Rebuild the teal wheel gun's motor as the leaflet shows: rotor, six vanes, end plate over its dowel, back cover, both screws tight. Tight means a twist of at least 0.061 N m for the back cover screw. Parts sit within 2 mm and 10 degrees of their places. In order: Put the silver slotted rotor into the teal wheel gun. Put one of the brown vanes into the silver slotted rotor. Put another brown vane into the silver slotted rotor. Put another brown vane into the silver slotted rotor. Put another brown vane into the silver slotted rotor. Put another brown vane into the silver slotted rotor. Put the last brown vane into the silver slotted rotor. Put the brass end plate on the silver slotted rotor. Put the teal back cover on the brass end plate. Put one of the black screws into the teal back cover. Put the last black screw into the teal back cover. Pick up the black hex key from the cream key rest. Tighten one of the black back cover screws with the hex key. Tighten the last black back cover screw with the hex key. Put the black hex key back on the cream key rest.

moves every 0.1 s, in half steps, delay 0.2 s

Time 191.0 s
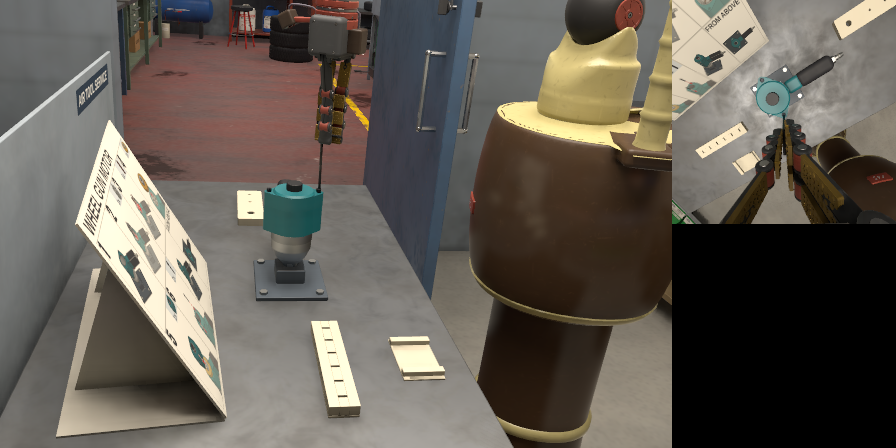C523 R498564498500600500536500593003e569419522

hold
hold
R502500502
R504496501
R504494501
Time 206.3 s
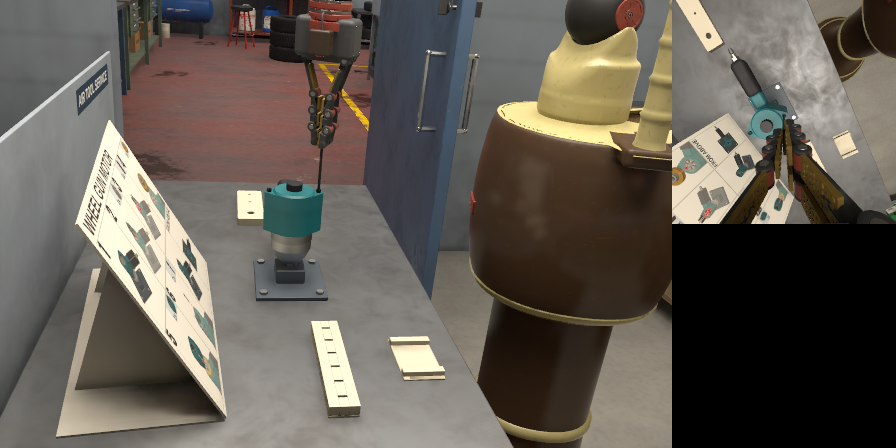C523 R496565497500600500594500466003e567420521

R501498504500538500500
R501498504500528500500
R502496502500492500500
hold
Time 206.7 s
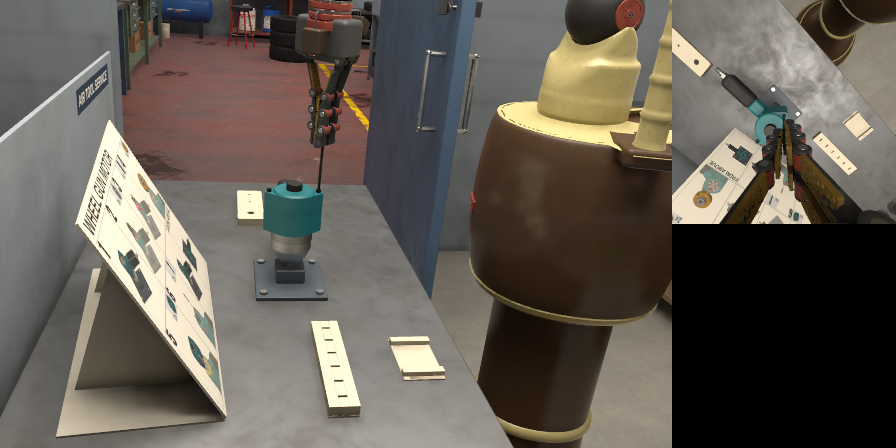C523 R495565497500600500581500441003e567420522

hold
hold
hold
R502498502500512500500
R503498504500522500500
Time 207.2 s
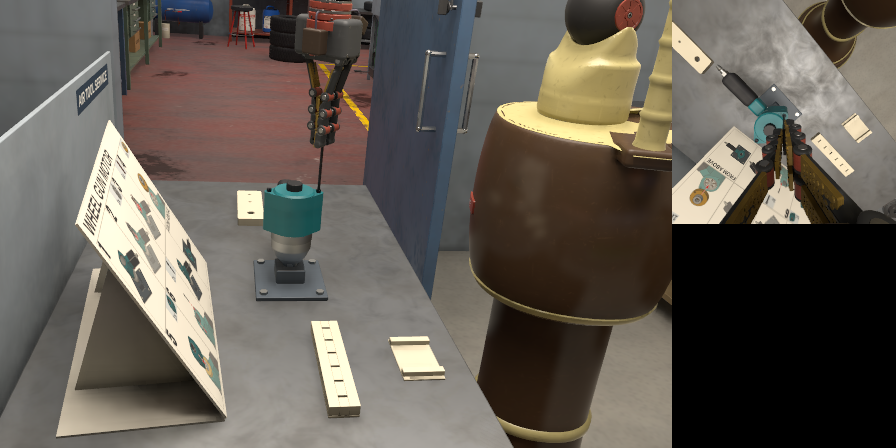C523 R496565497500600500584500446003e567420522

R503498504500524502500
R503498504500524502500
R503498504500516500500
hold
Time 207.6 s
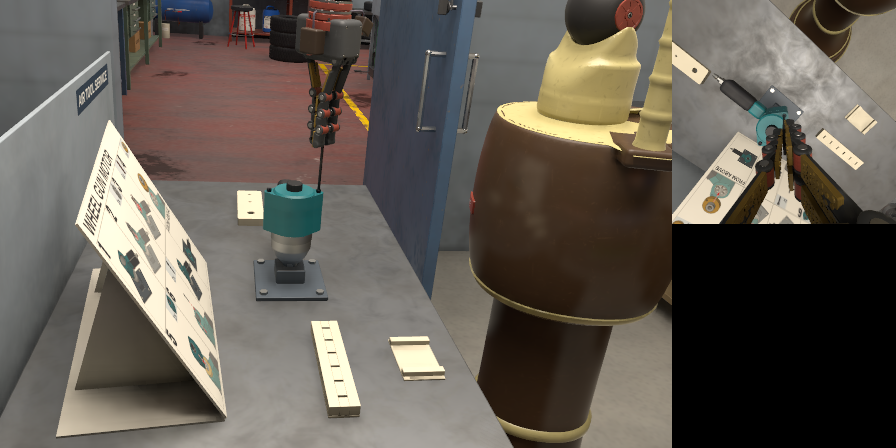C523 R495565498499600501574501433003e567420522

hold
R502498502498498500500
R504498501498494500500
R504500501500488500500
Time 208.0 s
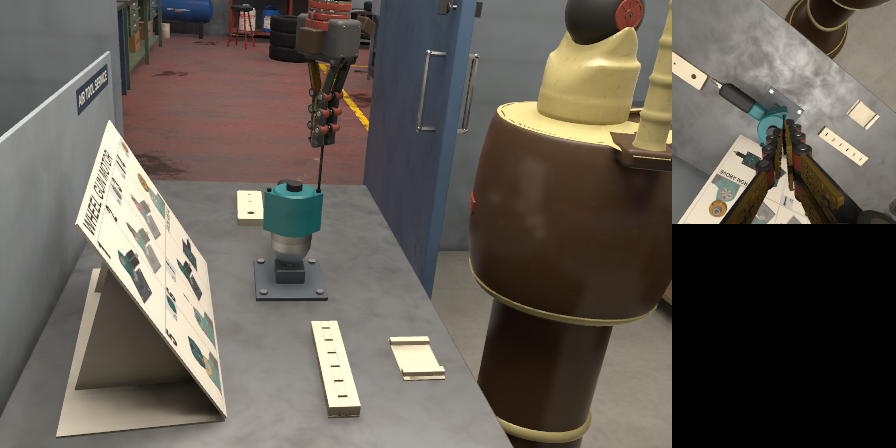C523 R495565498500600500573500432003e567420522

R502502502500480500500
R502502502500478500500
R502496502500500500500
hold
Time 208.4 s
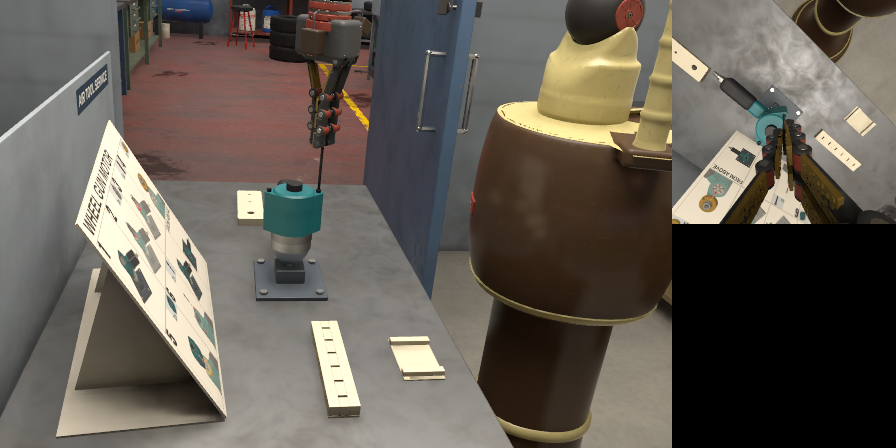C523 R495565498500600500581500441003e566420522

hold
hold
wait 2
R502496502500500500520
hold
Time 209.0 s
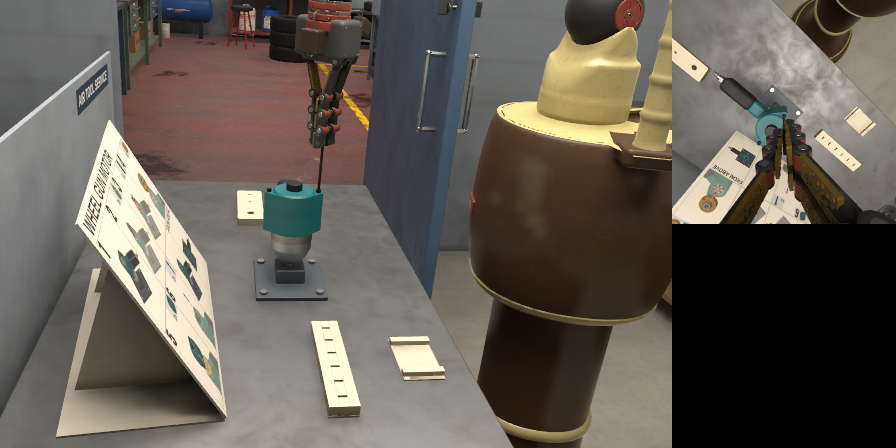C523 R495565498500600500579500438003e567420522

hold
hold
hold
hold
hold
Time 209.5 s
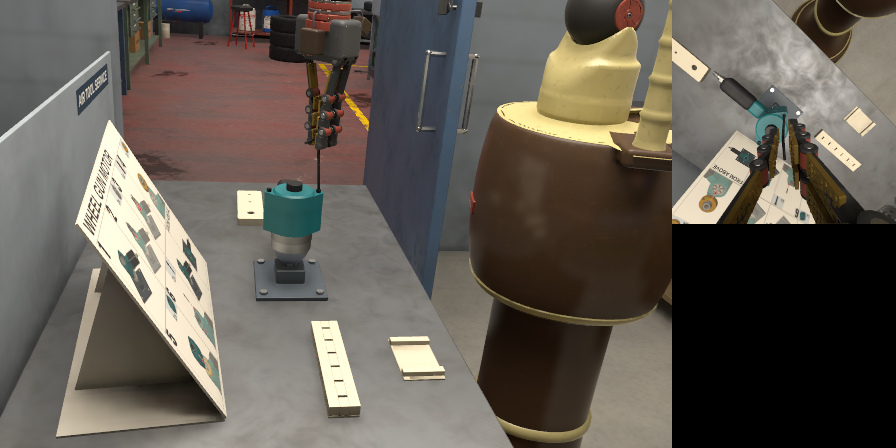C523 R495565497500600500579500438017e567420522

hold
hold
R502486502
R505466503500500500508
R510458499508494503500
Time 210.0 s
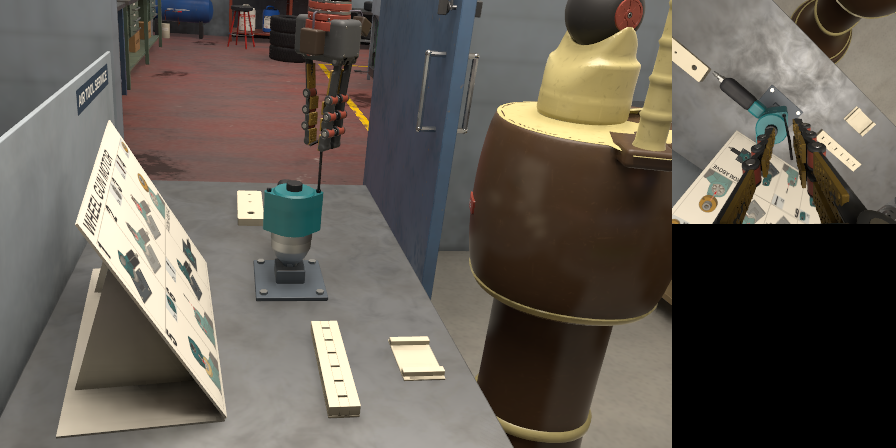C523 R495565497500600500579500438026e567420522

R521464493521484505500
R530476486535472505500
R534488483549464507500
R534496481556460510500
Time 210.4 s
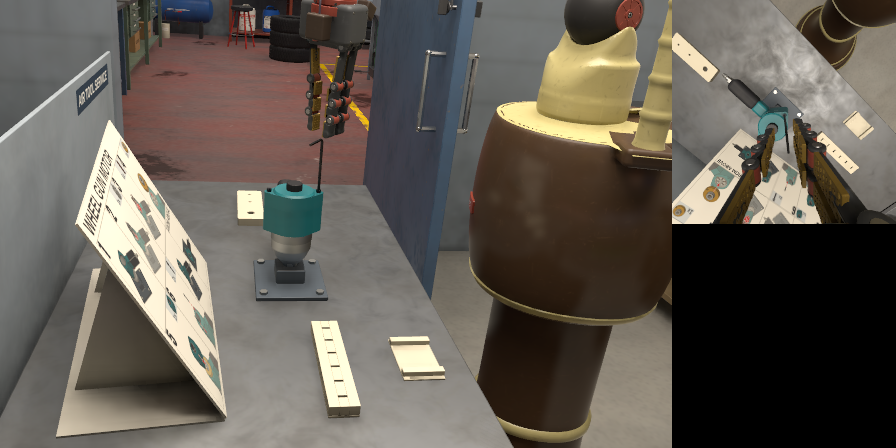C523 R498558497497599510583508445032e573417519

R534498481558458510500
R536502483558456510500
R534506485558456512500
R529516488558458512500
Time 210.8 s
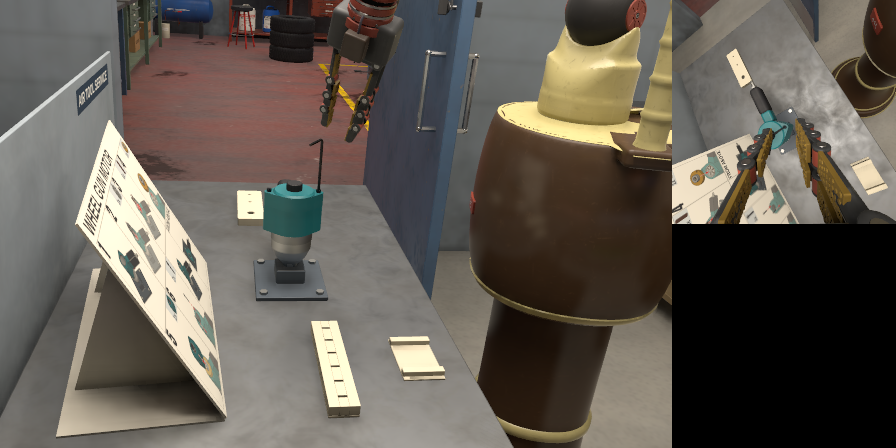C523 R505557492483587546594529481034e575421504

R521526491558458510500
R510534499558458510500
R501536506558456510500
R495538509558456510500
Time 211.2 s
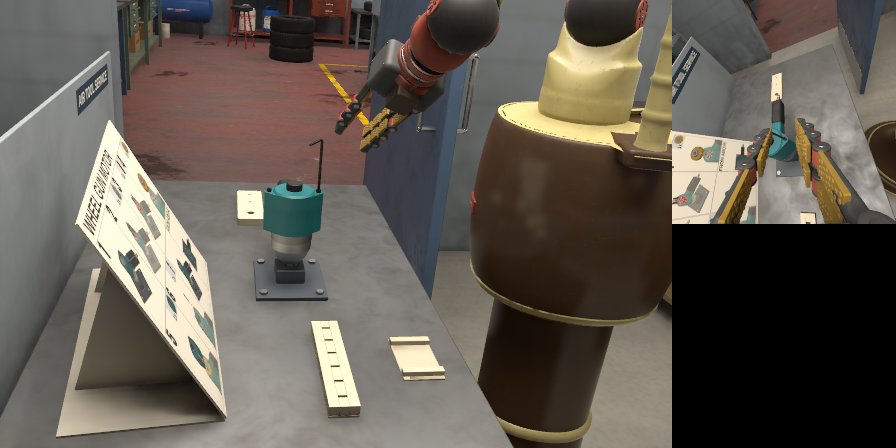C523 R510561489461563567592535520034e575430490

R493538511556456512500
R493536511556456512500
R493536511556458510500
R495530509546464508500
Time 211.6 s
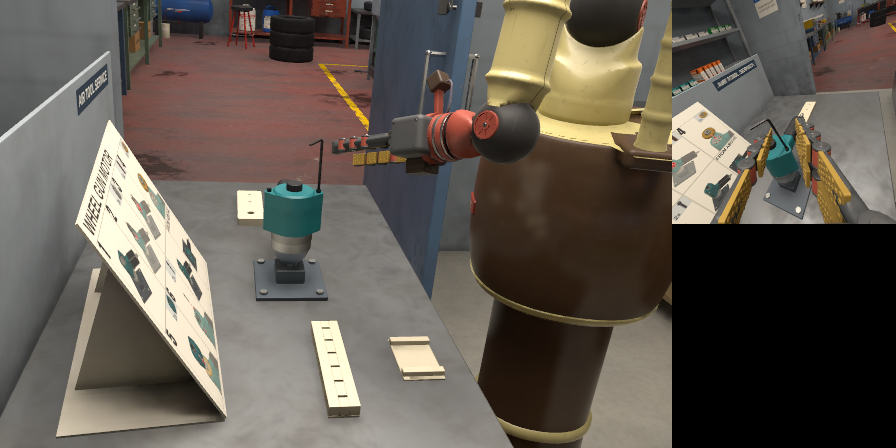C523 R509569490435529570576523560034e573449472

R497522506533474507500
R501510506521484505500
R503504506
R503498504
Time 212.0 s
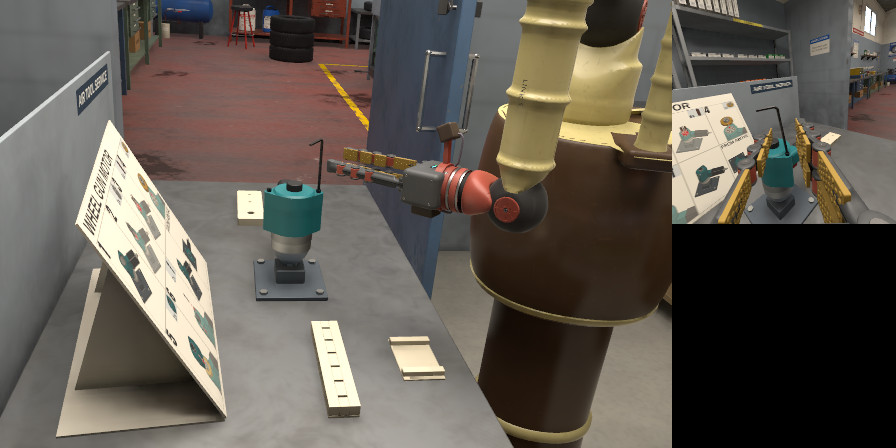C523 R507576492418503557557503582034e570468463

hold
R502496502500500500486
R493496509
R479498521
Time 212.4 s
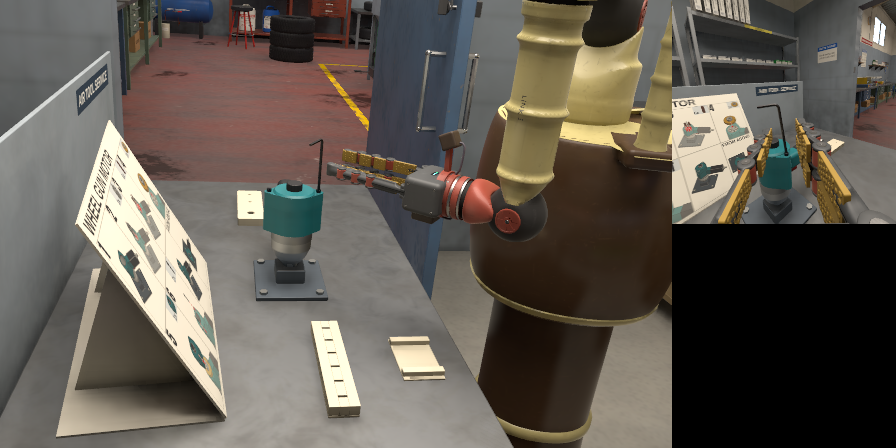C523 R507576492416500554554500584034e570471462

R470498529
R468496529
R478496519
R493496509
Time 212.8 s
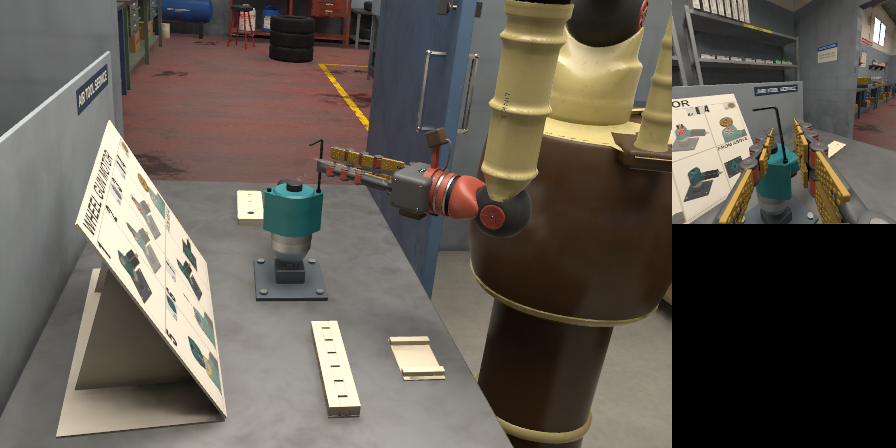C523 R502576496416500554554500584026e565471465

hold
R504496501500500500480
hold
hold
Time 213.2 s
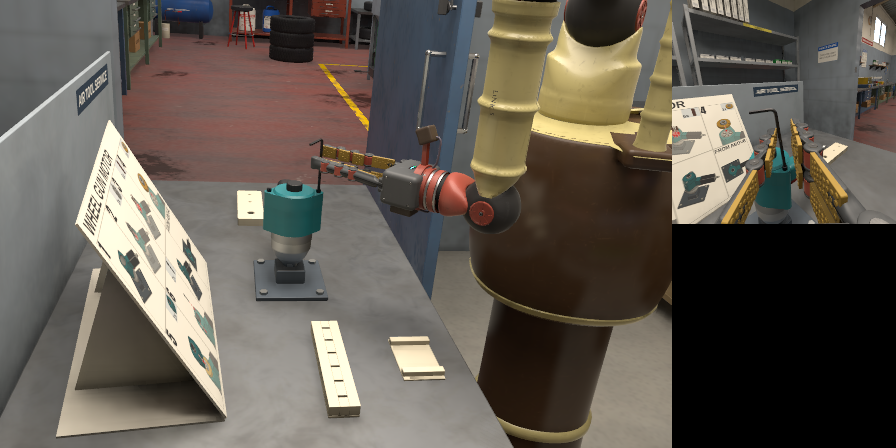C523 R500576498416500554554500584020e563471467

R502496502
hold
hold
hold
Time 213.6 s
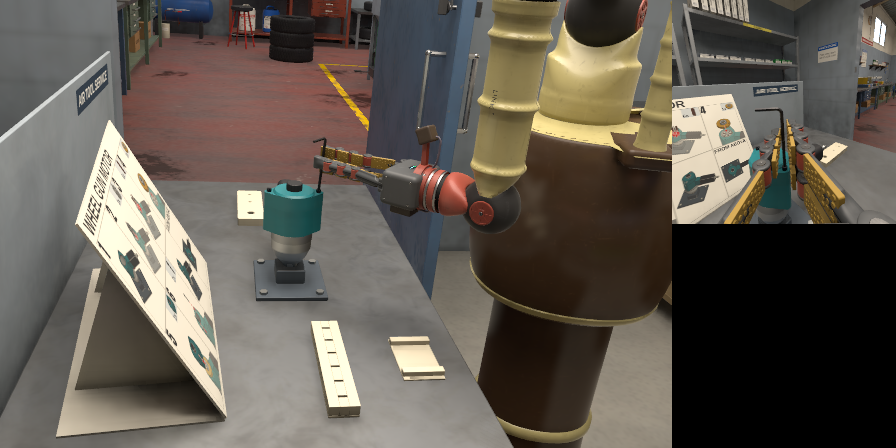C523 R499576498416500554554500584004e563471467

hold
hold
hold
hold
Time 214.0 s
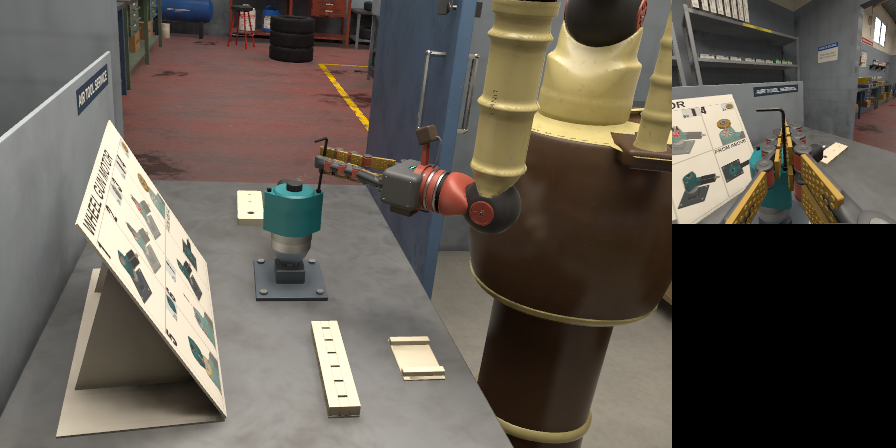C523 R499576498416500554554500584003e563471467

hold
R506480501
R512464498498502498500
R532460485486506490500
R554468470473514484500
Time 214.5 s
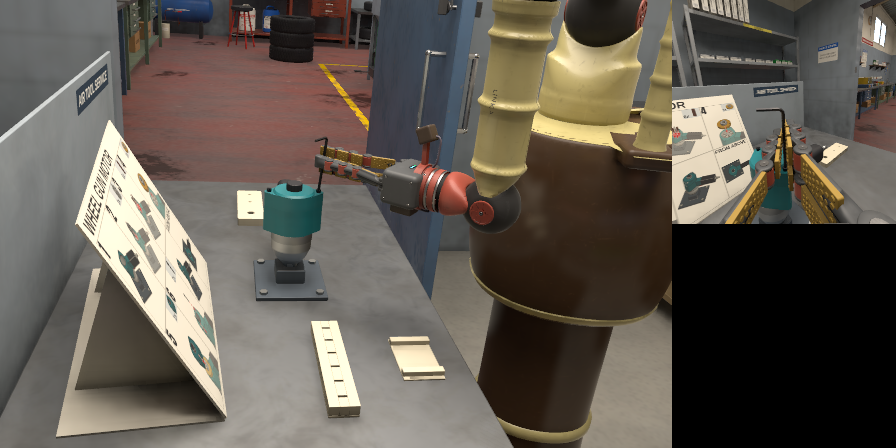C523 R499575498416500554554500584003e563470467

R572486451462520477500
R580506434453524470500
R571536427451526467500
R554560426451526467500
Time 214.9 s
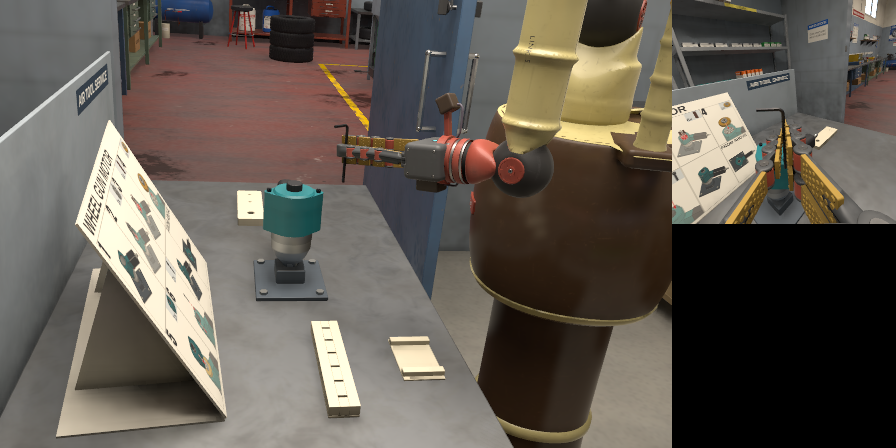C523 R510569491422519559561508579003e575453469

R544574425451524467500
R544576423449524467500
R548574425449524467500
R548572425447524467500
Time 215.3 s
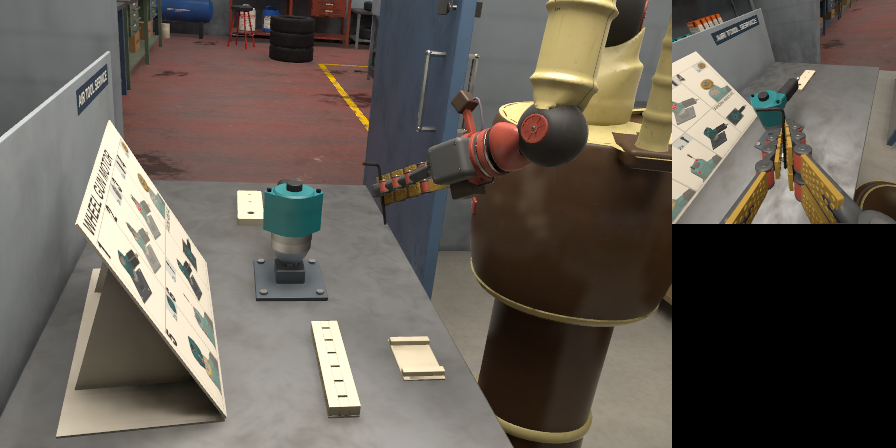C523 R524583473444560557579517559003e581444471

R548572425447524467500
R546572425449524467500
R539574434453522468500
R529574447456520472500
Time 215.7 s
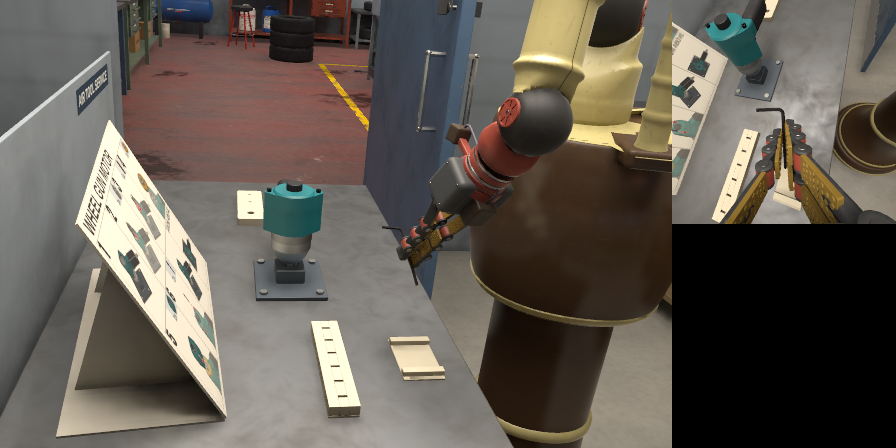C523 R534600457470588538592515537003e577444471

R520570467460518475500
R512564482465516479500
R507556493471512484500
R502544498478510487500
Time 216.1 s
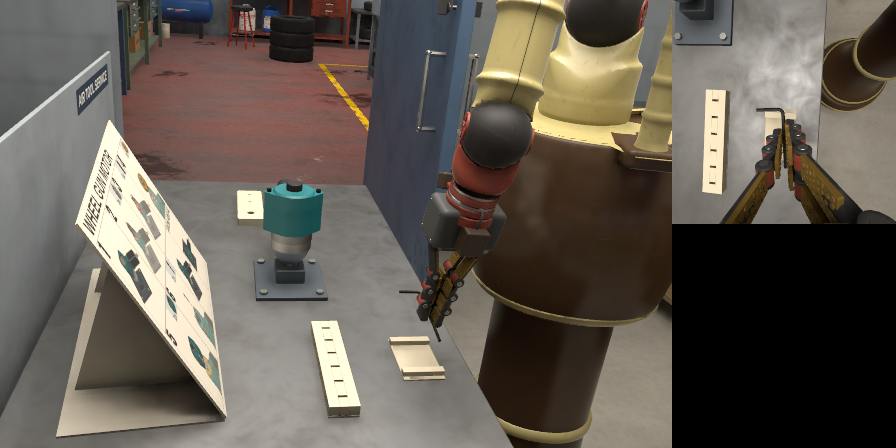C523 R539614447490598516598507521003e570448471

R500524502487506494500
R500506502
R502496502498500500500
R502496502
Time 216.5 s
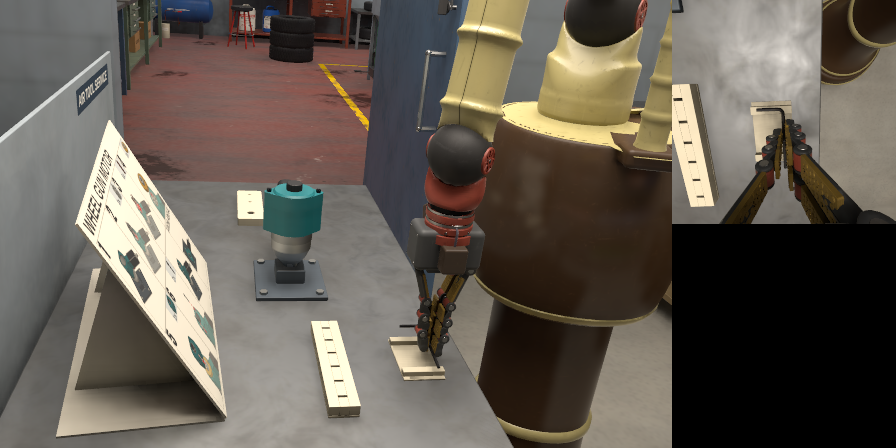C523 R540624446500600500599500513003e561454471

hold
hold
R500500500
R500504500
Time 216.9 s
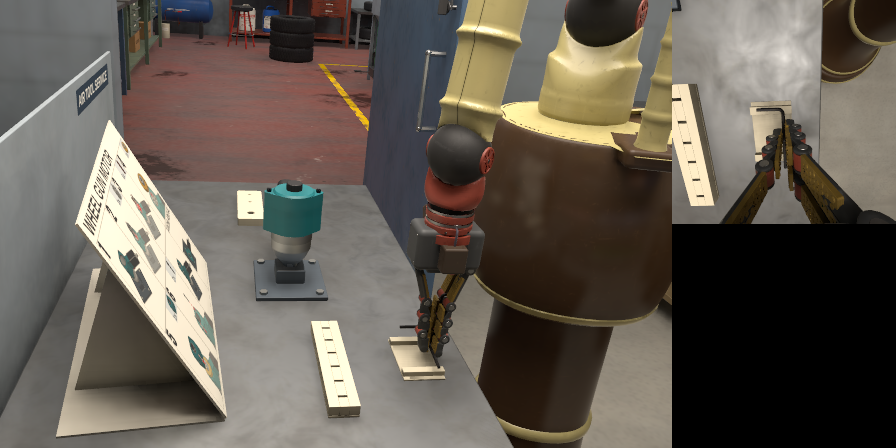C523 R540624446500600500599500513003e561454472

R502506502
R502506502
R502506502
R502504502
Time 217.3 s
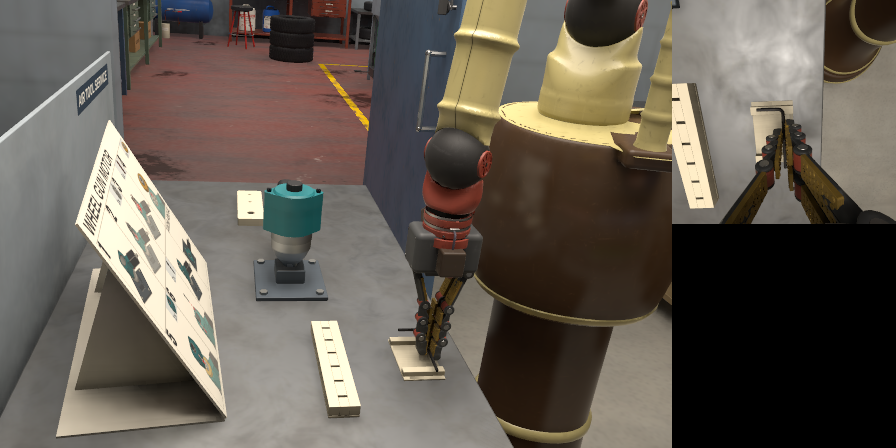C523 R540625445500600500599500513003e560455471

R502496502
R503496504
hold
hold
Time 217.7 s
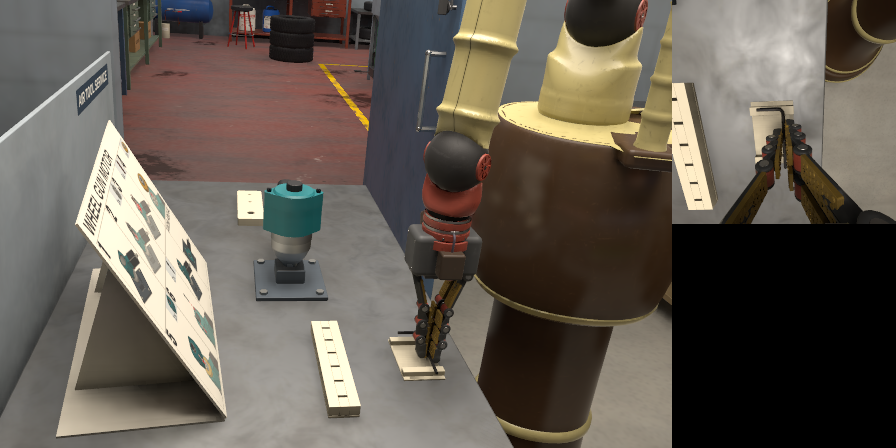C523 R539626445500600499599500513003e560455471

hold
hold
R502496502500500500514
R502496502500500500510
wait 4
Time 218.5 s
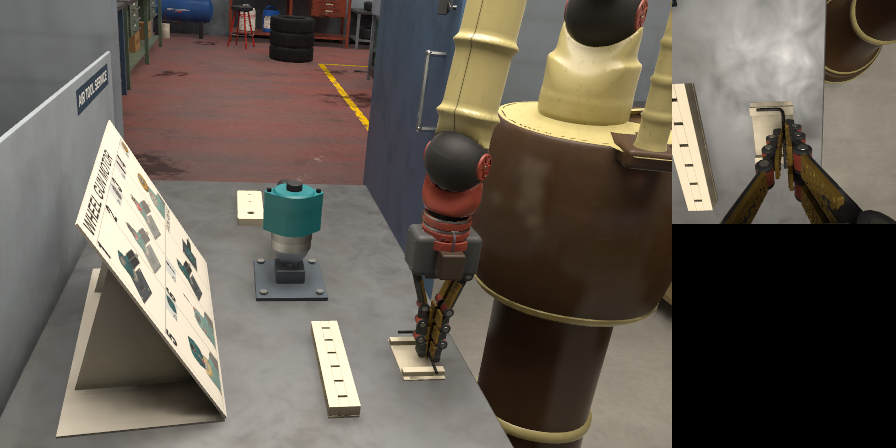C523 R539626445500600500599500513003e560455471

hold
hold
R502494502
R503482504
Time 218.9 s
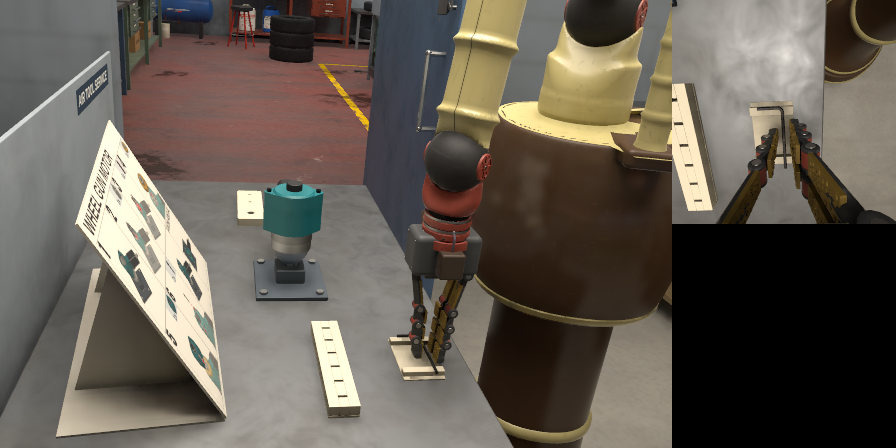C523 R539626445500600500599500513016e560455471

R503464504500500500534
R502442502
R502424500
R504416501
